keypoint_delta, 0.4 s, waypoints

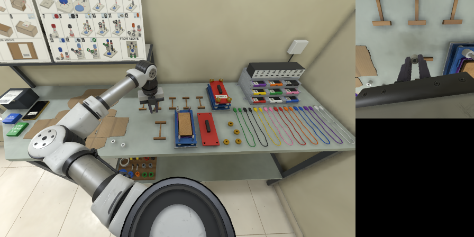R -123 498 474, -1 100 0, 97 1 24, 17. Base. Head 0 50. Camera 571, 0 77 64, 100 0 0

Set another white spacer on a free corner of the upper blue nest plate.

R639451512509501507496500494 E501500
